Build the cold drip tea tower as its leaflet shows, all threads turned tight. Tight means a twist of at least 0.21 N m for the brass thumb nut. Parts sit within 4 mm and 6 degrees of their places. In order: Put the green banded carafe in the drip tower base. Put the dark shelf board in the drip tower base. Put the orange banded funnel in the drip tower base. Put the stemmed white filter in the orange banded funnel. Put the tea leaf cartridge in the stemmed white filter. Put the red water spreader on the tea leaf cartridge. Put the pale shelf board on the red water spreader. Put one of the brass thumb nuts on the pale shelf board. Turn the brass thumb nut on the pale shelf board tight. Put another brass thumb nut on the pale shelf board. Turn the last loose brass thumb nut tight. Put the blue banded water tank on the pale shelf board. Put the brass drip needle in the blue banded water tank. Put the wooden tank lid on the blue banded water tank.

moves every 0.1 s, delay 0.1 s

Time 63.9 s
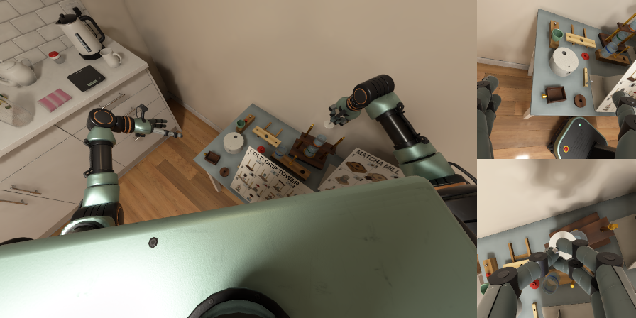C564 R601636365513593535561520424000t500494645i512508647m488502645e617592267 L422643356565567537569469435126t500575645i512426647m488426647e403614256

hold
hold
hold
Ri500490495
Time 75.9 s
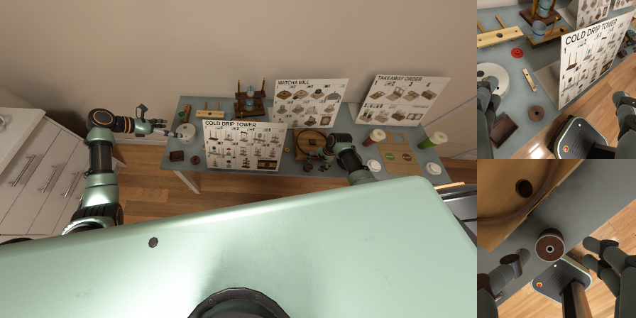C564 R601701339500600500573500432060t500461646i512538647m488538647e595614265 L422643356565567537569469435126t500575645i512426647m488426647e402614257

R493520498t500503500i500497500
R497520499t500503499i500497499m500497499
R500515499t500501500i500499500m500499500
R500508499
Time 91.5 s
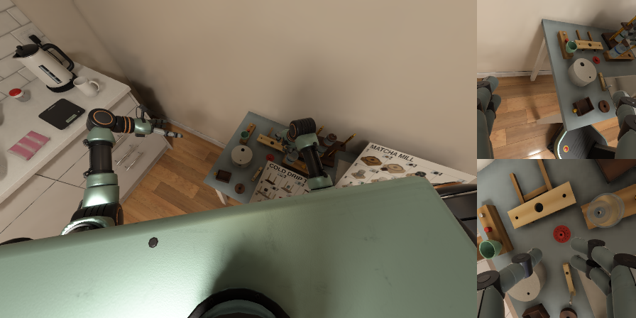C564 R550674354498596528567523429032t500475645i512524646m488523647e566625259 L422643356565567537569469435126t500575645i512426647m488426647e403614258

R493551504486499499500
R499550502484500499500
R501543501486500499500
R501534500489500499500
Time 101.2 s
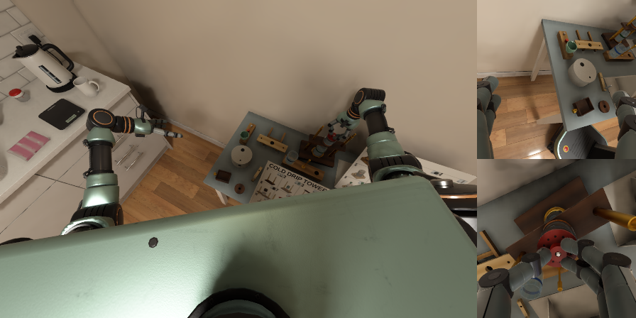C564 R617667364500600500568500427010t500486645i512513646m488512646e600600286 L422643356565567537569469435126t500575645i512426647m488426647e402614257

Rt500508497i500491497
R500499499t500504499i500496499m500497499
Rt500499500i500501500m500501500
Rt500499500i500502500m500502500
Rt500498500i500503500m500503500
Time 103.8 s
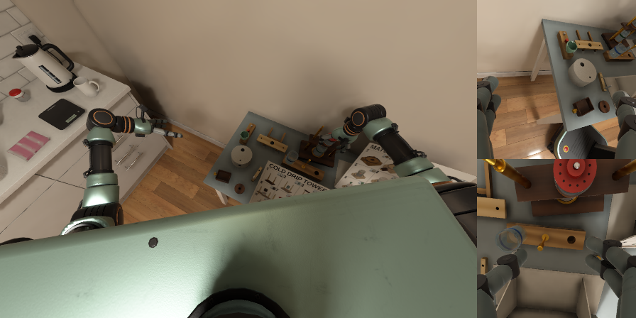C564 R602663343500600509595503470068t500457646i512542647m488542647e617594260 L422643356565567537569469435126t500575645i512426647m488426647e402614257

R478520481504481500500
R476516484504481500500
R476510487503483500500
R476506490502485500500
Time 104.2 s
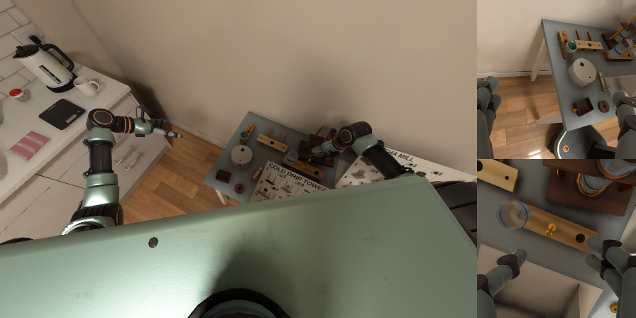C564 R593672336497599513600503497068t500457646i512542647m488542647e614599252 L422643356565567537569469435126t500575645i512426647m488426647e402614258

R480502492502488500500
R484500494502491500500
R492499497501495500500
hold
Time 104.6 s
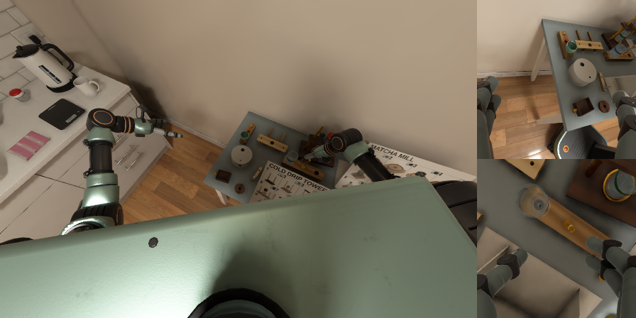C564 R584674333495599516599503516068t500457646i512542647m488542647e611603248 L422643356565567537569469435126t500575645i512426647m488426647e402614258

R500499499
R500499499
B500500501
B499496507
B496489518
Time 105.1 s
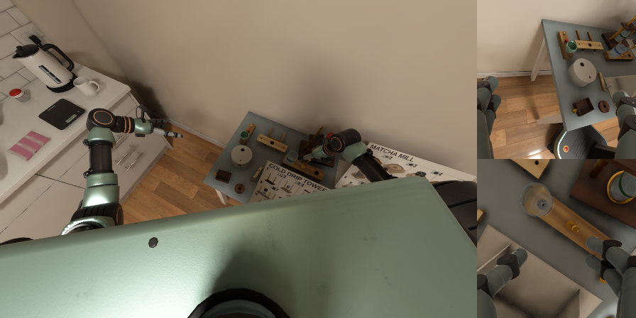C564 R584674333494599516599503517068t500457646i512542647m488542647e610603248 L422643356565567537569469435126t500575645i512426647m488426647e402614258

B492481532
B489474545
B488467557
B486462566
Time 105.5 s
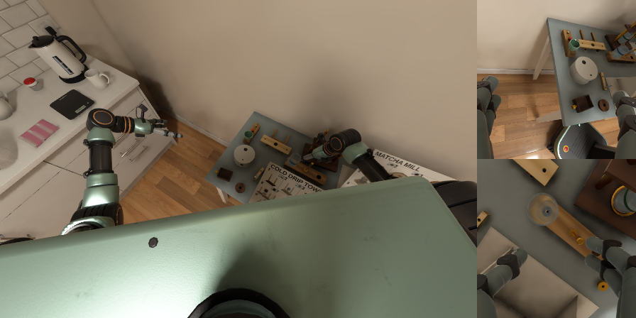C564 R585673332495599516599503517068t500457646i512542647m488542647e612603248 L422643356565567537569469435126t500575645i512426647m488426647e404614257

B485457574
B484455577
B484453581
B484454579
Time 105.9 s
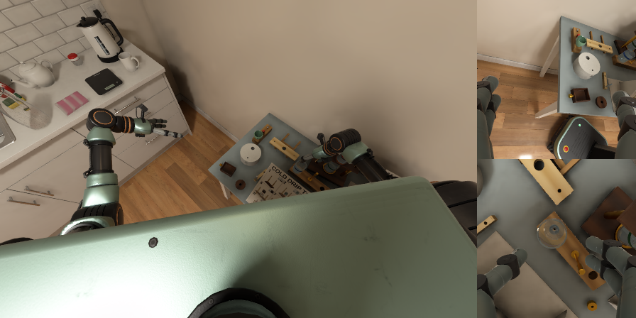C564 R584674333494599516599503517068t500457646i512542647m488542647e612603251 L422643356565567537569469435126t500575645i512426647m488426647e404614255

B485456576
B486459570
B487464562
B489470552
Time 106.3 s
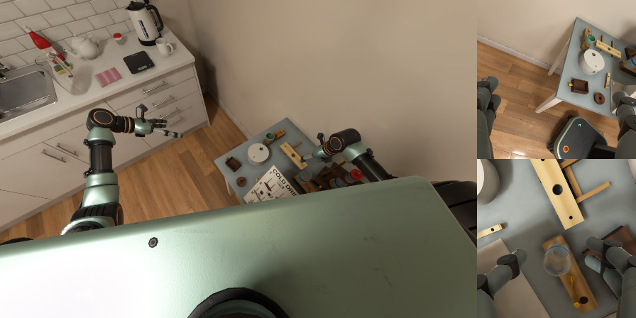C564 R584674333494599516599503517068t500457646i512542647m488542647e610604249 L421643356565567537569469435126t500575645i512426647m488426647e402614258

B491478540
B494486526
B497493513
hold
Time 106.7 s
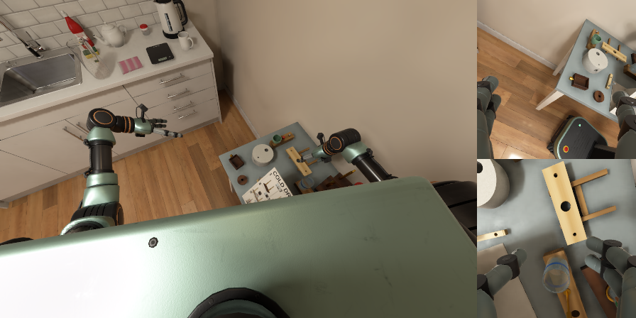C564 R584674333494599515599503517068t500457646i512542647m488542647e609604249 L421643356565567537569469435126t500575645i512426647m488426647e401614258

hold
hold
hold
hold
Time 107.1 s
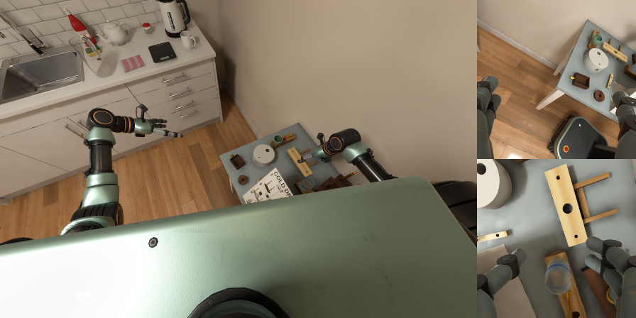C564 R584674333494599515599503517068t500457646i512542647m488542647e611603248 L422643356565567537569469435126t500575645i512426647m488426647e403614258

R502501506501496500500
R502503514502491500500
R501505522503488500500
R501508525504485500500
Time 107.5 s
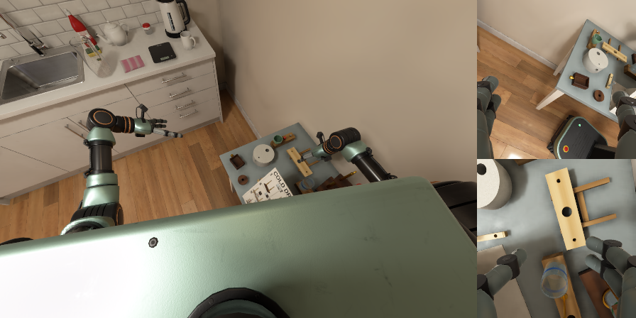C564 R585674336493598516597503523068t500457646i512542647m488542647e609605250 L422643356565567537569469435126t500575645i512426647m488426647e402614258

R503514525504484499500
R503522521504484499500
R502534516503490500500
R501543510
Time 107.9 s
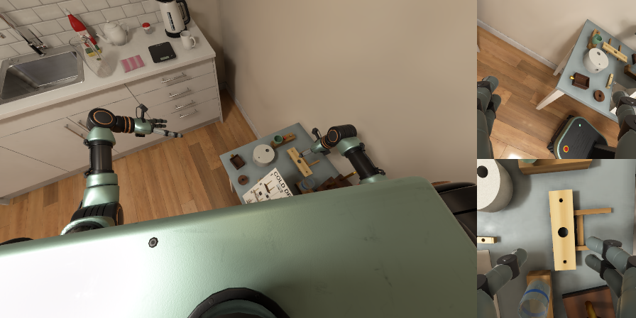C564 R586681346490598519590501543068t500457646i512542647m488542647e602611256 L422643356565567537569469435126t500575645i512426647m488426647e403614257

R500545505
R499540501
R500533499500500499500
R500524499
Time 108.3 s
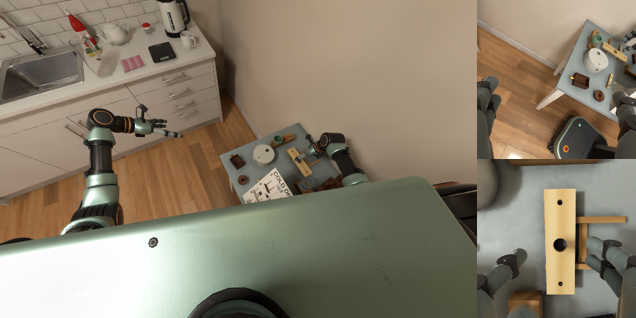C564 R586698349489597520589501546068t500457646i512542647m488542647e591616262 L422643356565567537569469435126t500575645i512426647m488426647e402614257

R500513499
hold
hold
hold
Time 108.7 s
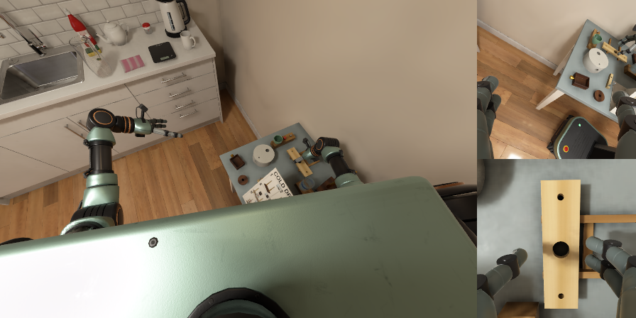C564 R586705349489597520589500546068t500457646i512542647m488542647e588618264 L422643356565567537569469435126t500575645i512426647m488426647e402614257

R503505499501502500500
R505512498501503500500t500503500i500497500m500497500
R505517498500503500500t500504500
R503518499500502499500t500503500
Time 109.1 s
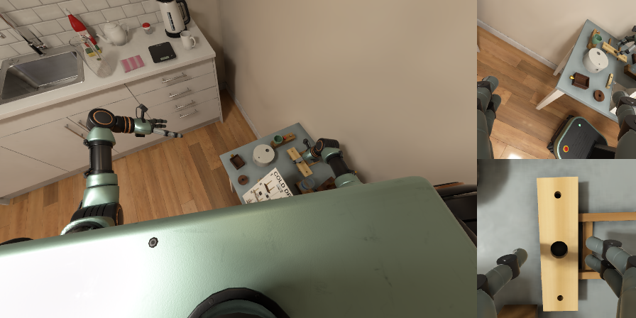C564 R587708349490597521590500545067t500457646i512541647m488541647e587618264 L422643356565567537569469435126t500575645i512426647m488426647e402614258

R501515499t500504500i500497500m500497500
R500510499t500501500i500499500m500499500
R500505498
Rt500499500
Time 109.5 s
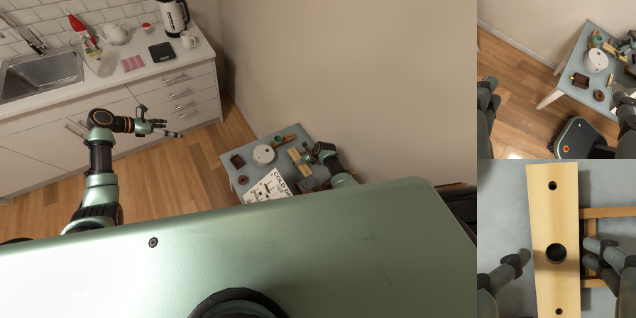C564 R588714349491597520590499543060t500462646i512538647m488538647e584619267 L422643356565567537569469435126t500575645i512426647m488426647e402614257

R500499499
hold
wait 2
Rt500505500i500495500m500495500
hold
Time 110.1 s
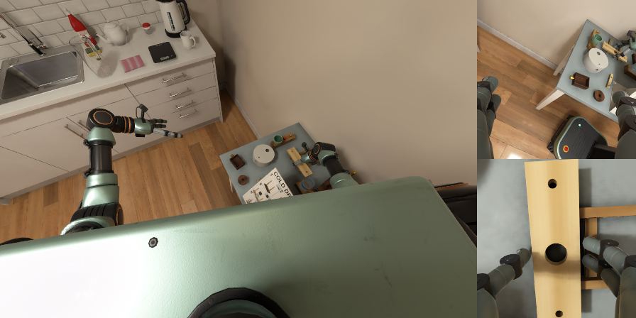C564 R588715349491597521590499543059t500462646i512537647m488537647e584619268 L422643356565567537569469435126t500575645i512426647m488426647e402614257

Rt500505500i500495500m500495500
Rt500505500i500495500m500495500
Rt500500499i500499500m500499500
Rt500510498i500492499m500492499
Rt500521494i500484496m500485496
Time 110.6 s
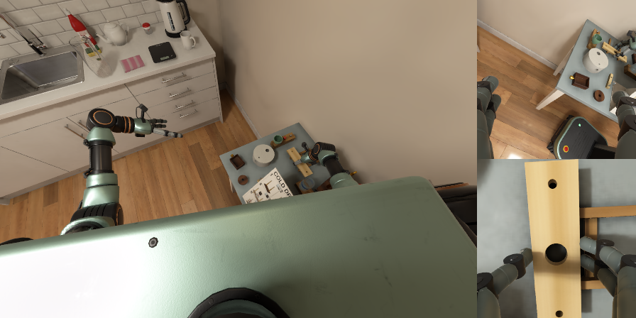C564 R588715349491597521590499543051t500465645i512533647m488533647e584619268 L422643356565567537569469435126t500575645i512426647m488426647e402614257

Rt500529491i500478494m500478494
hold
Rt500528490i500478494m500478494
Rt500528491
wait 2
R500489499
R500479499
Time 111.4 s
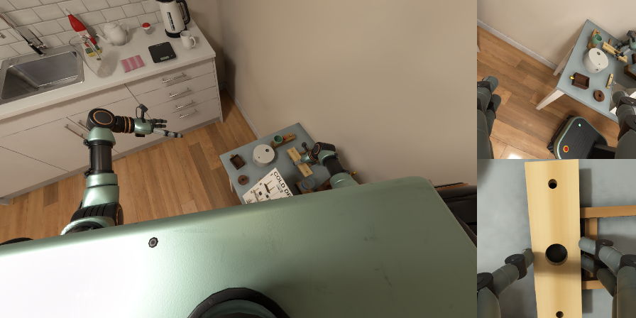C564 R588715349491597520590499543048t500467645i512532647m488532646e584619267 L422643356565567537569469435126t500575645i512426647m488426647e402614257

R501470499
R500465499
R501456499
R500451499
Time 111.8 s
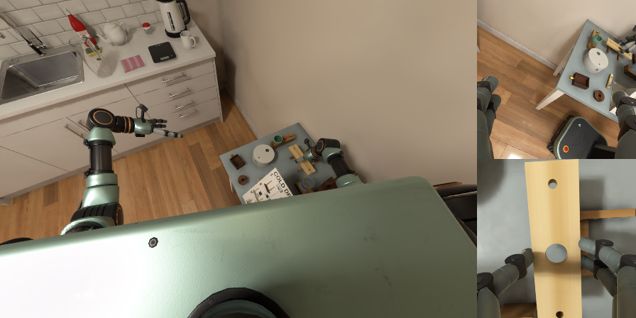C564 R588704349491597521590499543048t500467645i512532647m488532646e589617263 L422643356565567537569469435126t500575645i512426647m488426647e402614257

R498446500
R494444501
R487444502500497501500
R481447505500493501500
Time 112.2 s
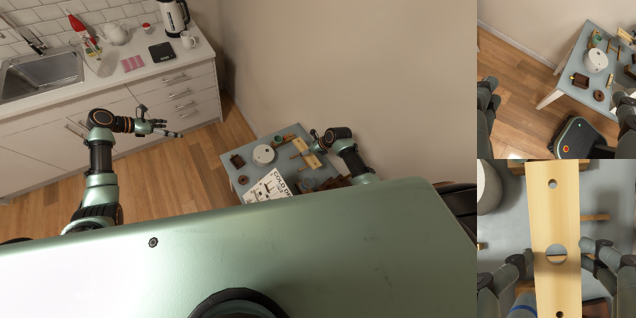C564 R587683349491597521590499543048t500467645i512532647m488532646e599612259 L422643356565567537569469435126t500575645i512426647m488426647e402614258

R478453506499492501500
R478460506499492501500
R482470504500494500500
R486478503500496500500
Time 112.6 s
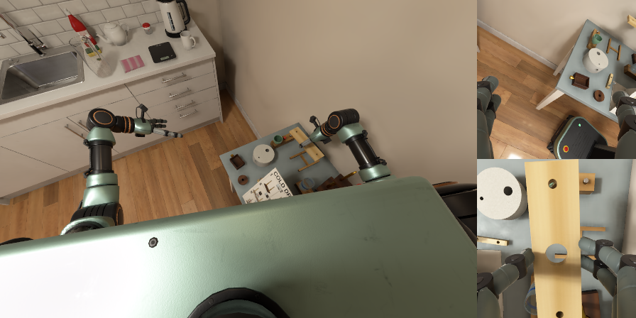C564 R578662352488597519585500553048t500467645i512532647m488532646e602609263 L422643356565567537569469435126t500575645i512426647m488426647e402614257

R492486501
R497494500500499501500
hold
hold
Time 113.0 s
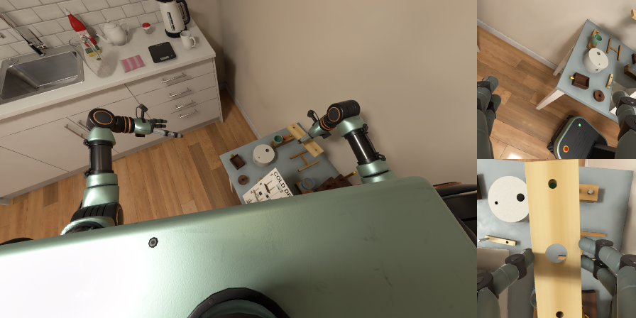C564 R575658353487597519584500555048t500467645i512532647m488532646e601609264 L422643356565567537569469435126t500575645i512426647m488426647e403614257

hold
hold
B498499500
B490497500
B478493500
